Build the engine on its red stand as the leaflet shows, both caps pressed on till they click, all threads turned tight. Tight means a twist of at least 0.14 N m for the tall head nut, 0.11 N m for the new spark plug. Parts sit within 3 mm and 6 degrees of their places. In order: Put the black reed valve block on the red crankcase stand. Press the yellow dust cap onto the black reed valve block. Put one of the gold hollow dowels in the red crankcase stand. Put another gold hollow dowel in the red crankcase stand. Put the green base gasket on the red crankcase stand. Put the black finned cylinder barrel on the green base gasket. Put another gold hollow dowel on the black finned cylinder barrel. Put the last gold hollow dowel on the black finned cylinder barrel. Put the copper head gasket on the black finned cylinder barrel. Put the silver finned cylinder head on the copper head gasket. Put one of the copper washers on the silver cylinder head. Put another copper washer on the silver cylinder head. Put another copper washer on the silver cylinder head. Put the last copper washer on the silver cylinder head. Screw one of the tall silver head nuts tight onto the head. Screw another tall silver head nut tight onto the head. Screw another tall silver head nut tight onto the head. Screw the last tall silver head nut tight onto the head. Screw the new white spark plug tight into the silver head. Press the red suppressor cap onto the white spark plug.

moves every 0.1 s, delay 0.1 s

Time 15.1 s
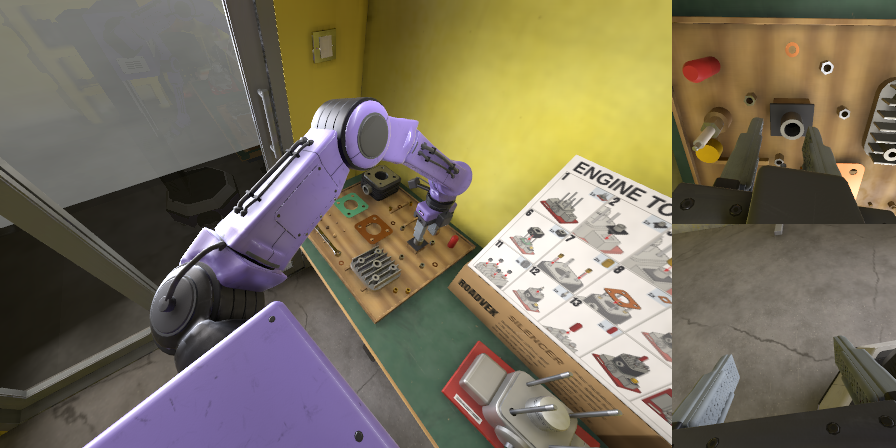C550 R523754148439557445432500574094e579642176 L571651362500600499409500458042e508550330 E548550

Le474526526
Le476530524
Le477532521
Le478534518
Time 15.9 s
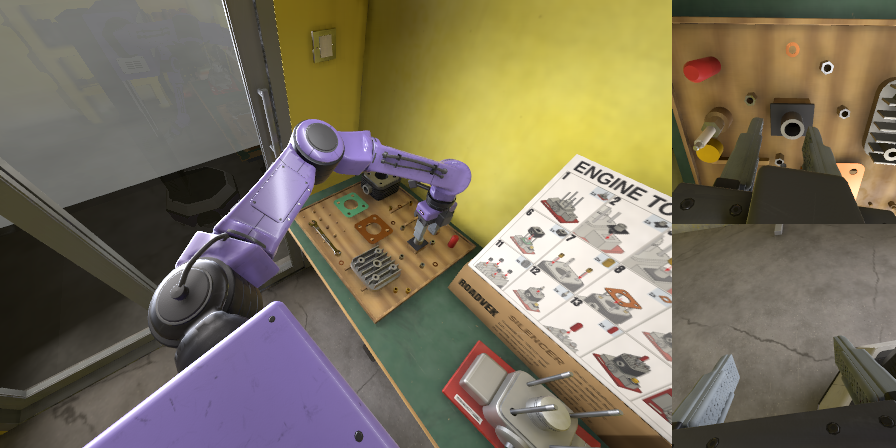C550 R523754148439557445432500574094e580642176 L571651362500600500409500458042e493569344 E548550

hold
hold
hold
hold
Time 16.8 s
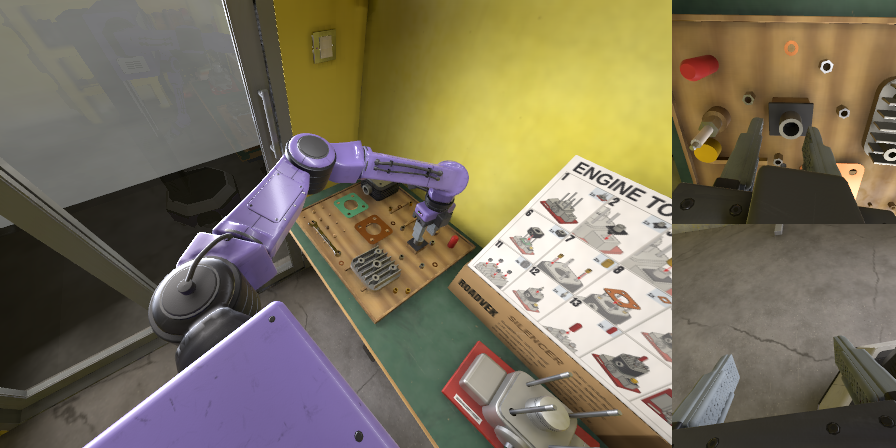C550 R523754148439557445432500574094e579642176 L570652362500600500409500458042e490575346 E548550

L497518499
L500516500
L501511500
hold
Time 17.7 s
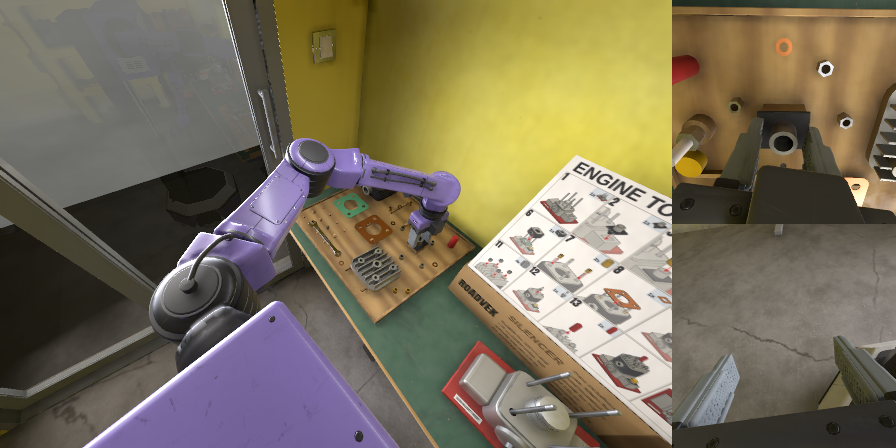C550 R523754148439557445432500574094e579642176 L568659362500600500409500458042e490577346 E548550

L499500500500500500467
hold
hold
hold
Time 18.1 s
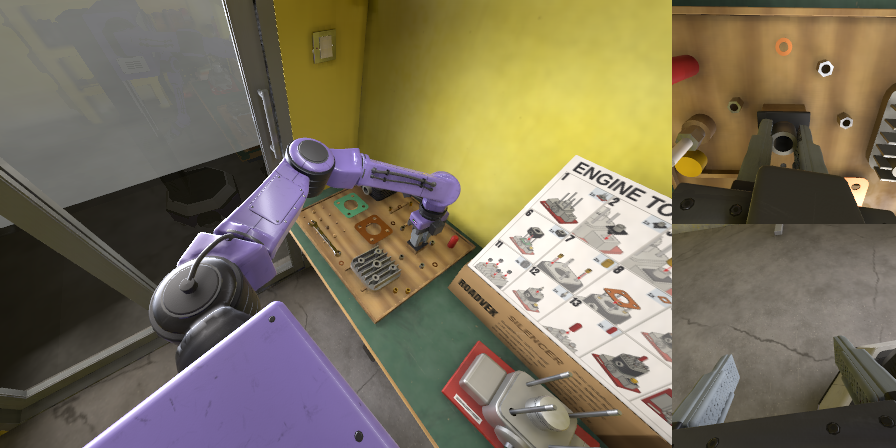C550 R523754148439557445432500574094e579642176 L568659362500600500409500458025e490577346 E548550

L500484500
L499470499e493487502
L495466495e488486504
L488473489
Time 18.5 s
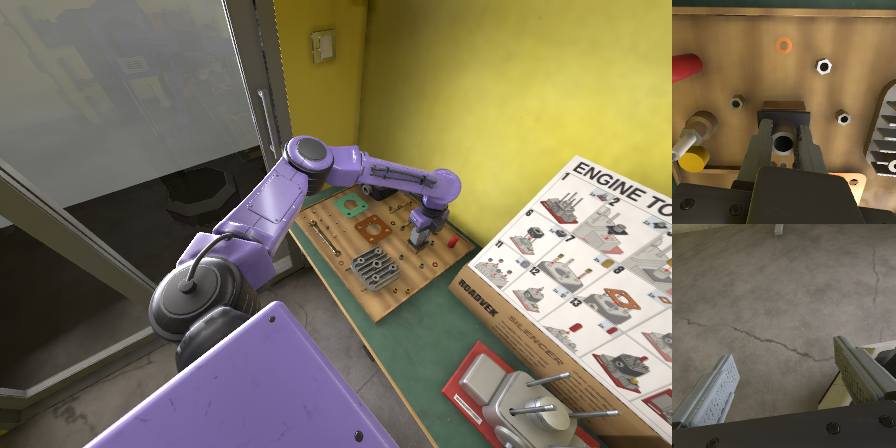C550 R523754148439557445432500574094e579642176 L568656362500600500409500458025e489575346 E548550

L478483481
L470489475
L462493469
L457494464e458491505
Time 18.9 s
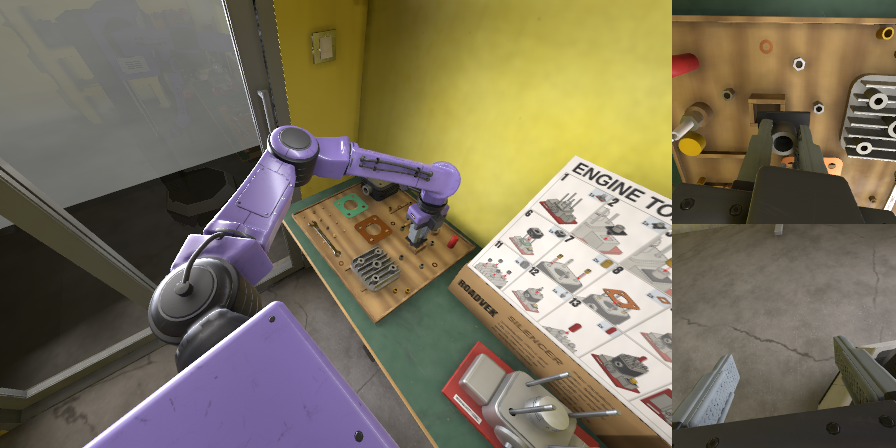C550 R523755148439557445432500574094e578642176 L563649357501600500409501458025e482571348 E548550

L454494462e457493503
L453494461e457495501
L453494461e458497499
L454494461e458499498
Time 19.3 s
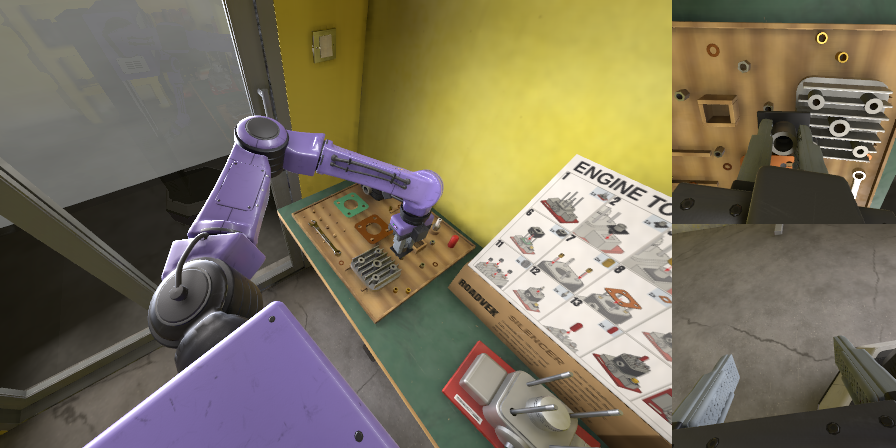C550 R523754148439557445432500574094e579642176 L549646346501600501409501458025e468568349 E548550

L457495464e461502497
L462495468
L471497475
L480498483
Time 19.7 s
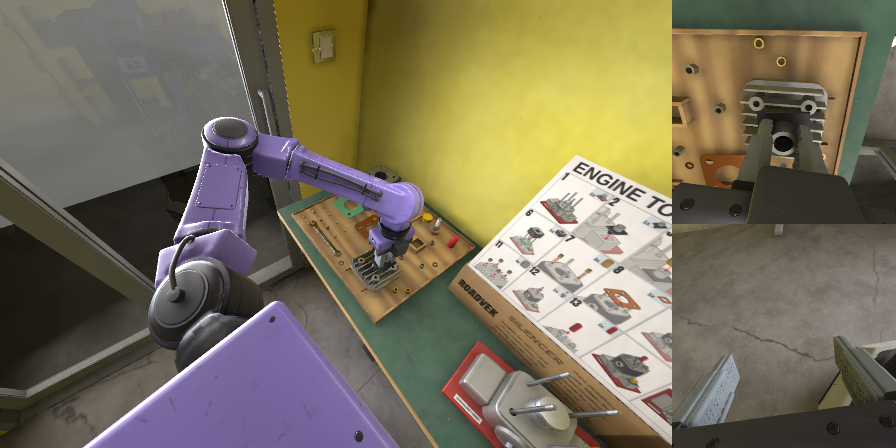C550 R523754148439557445432500574094e579642176 L535645334501600500409501458025e455569349 E548550

L489499490
hold
hold
hold
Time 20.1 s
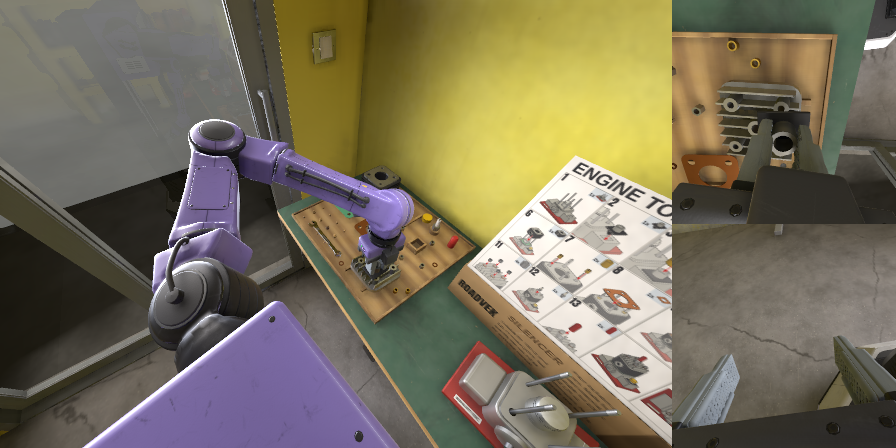C550 R523755148439557445432500574094e578642176 L530644330500600500409500458025e450569348 E548550

hold
B500500496
B500500486
B500500470
B500500455
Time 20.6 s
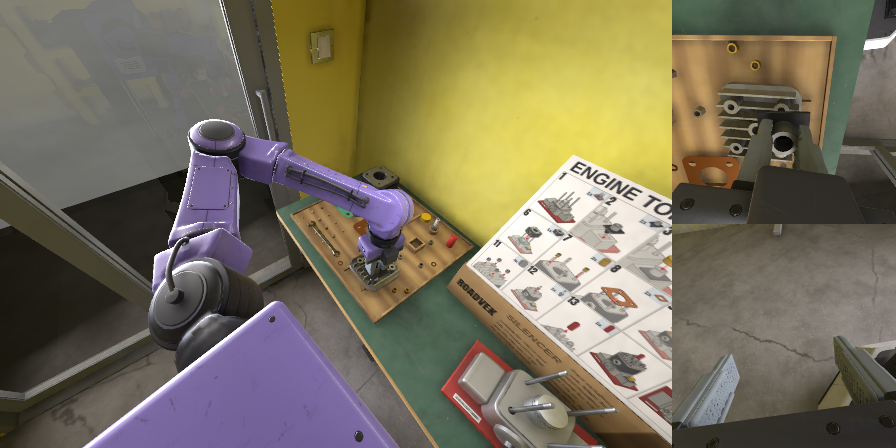C550 R523755148439557445432500574094e579642176 L530644329500600500409500458025e450569348 E548550

L502500499 B500500442
R499500499 B500500433
B500500427
L501499500 B500500425
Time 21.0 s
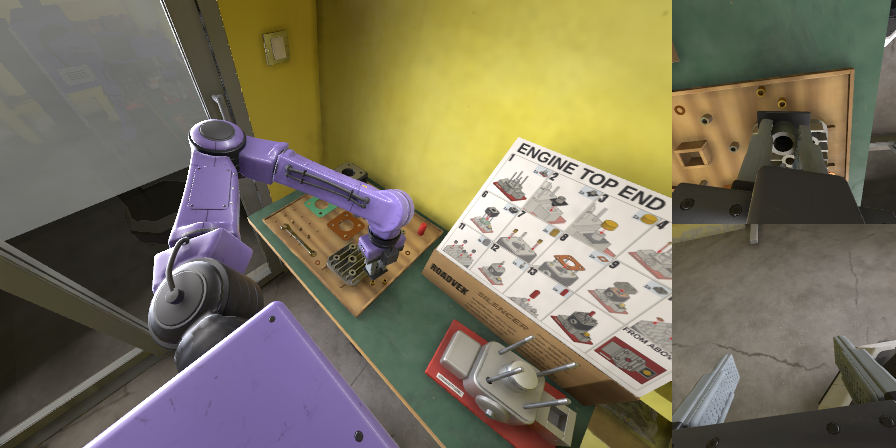C550 R523755148439557445432500574094e578642176 L530644329500600500409500458025e451569348 E548550

B500500426
B500500431
B500500440
B500500452
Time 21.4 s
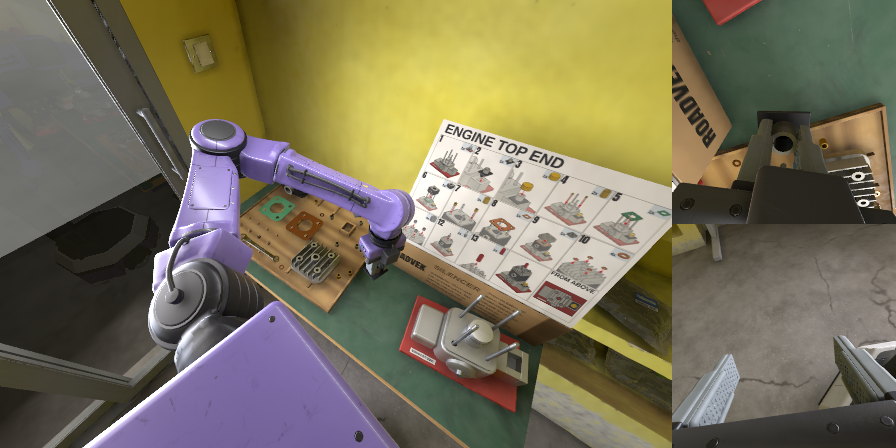C550 R523755148439557445432500574094e578642176 L530644329500600500409500458025e451569348 E548550

R500500501 L499500500 B500500467
B500500483
R501500501 L498500500
hold
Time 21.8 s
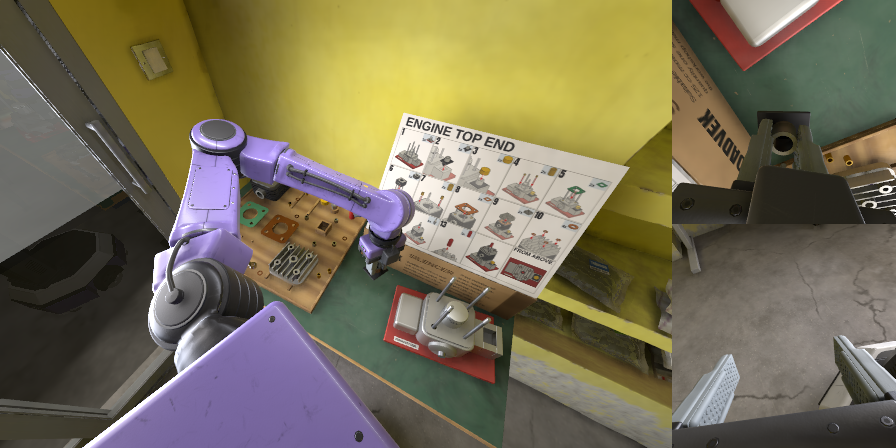C550 R522755148439557445432500574094e578642176 L530644330500600500409500458025e451569348 E548550

hold
hold
hold
L500484500
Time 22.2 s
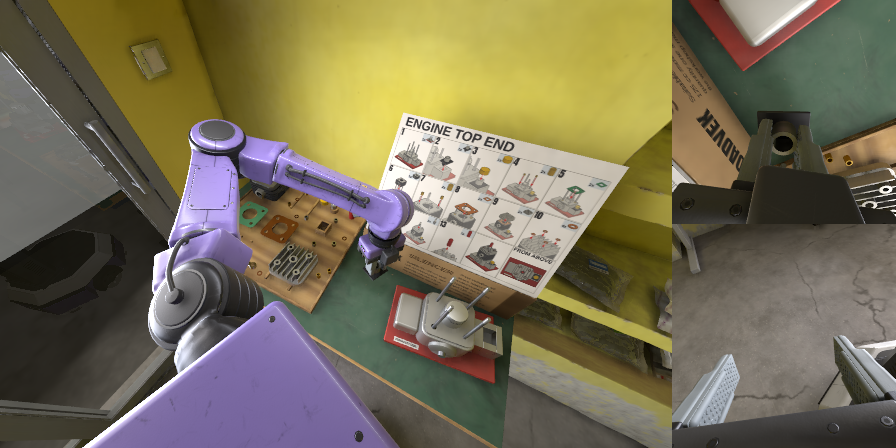C550 R523755148439557445432500574094e579642176 L530644329500600500409500458025e450569348 E548550

L501470499
L506459496500498500500
L512458491500496500500
L524458484500493500500
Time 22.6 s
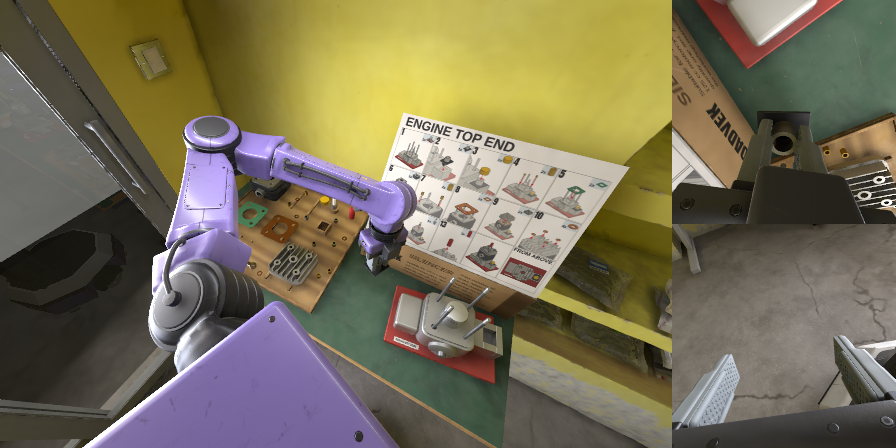C550 R523755148439557445432500574094e579642176 L530637329501600500409500458025e450566347 E548550

L535457478500491501500e539471500
L545453472500488500500e550467497
L550450467500486500500
L554448464500485500500
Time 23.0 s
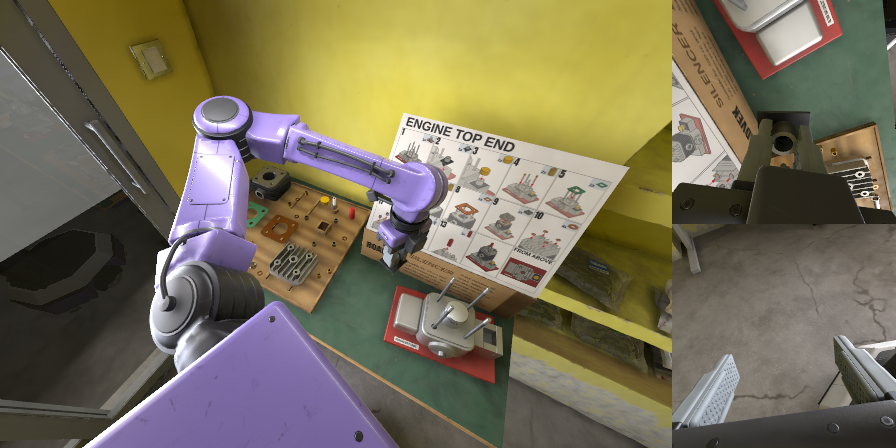C550 R523755148439557445432500574094e579642176 L540624323500600500414500450025e460557347 E548550

L556450462500484500500
L558458461500483500500e562466474
L562468459500482499500
L565480457500482499500
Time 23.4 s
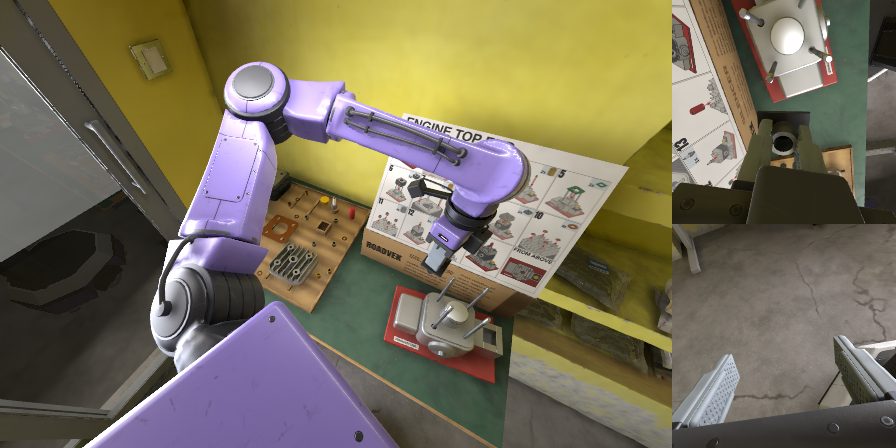C550 R523755148439557445432500574094e578642176 L557608312499600501424500435025e480544341 E548550

L567490456500481499500e567487460
L565501457499482499500e564496459
L559510461499483499500e557505462
L546522470500487499500e545511470
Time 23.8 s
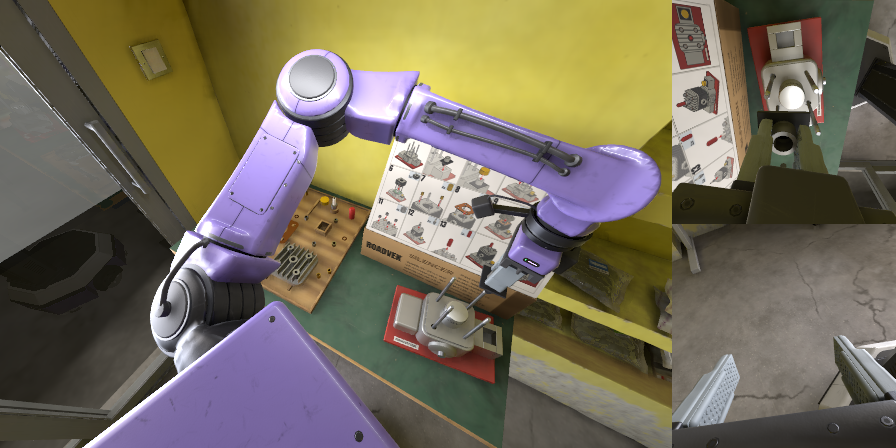C550 R523755148439557445432500574094e578642176 L578603298499600500439500421025e501539329 E548550

L532534480500491498500e533517481
L518546489500495498500e522521493
L508554496e515524501
L502554500500499499500e511524505
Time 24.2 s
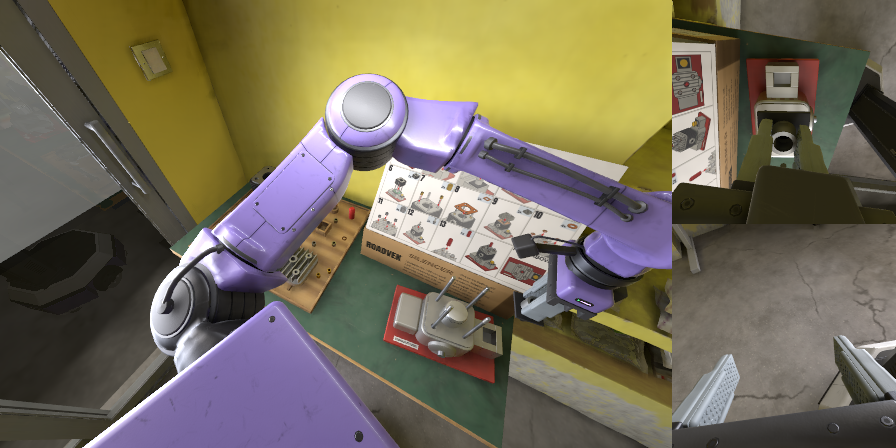C550 R523755149439557445432500574094e578642176 L591611290499600500449500414025e514543321 E548550

L500550502
L499539501
L499527501
L499515500
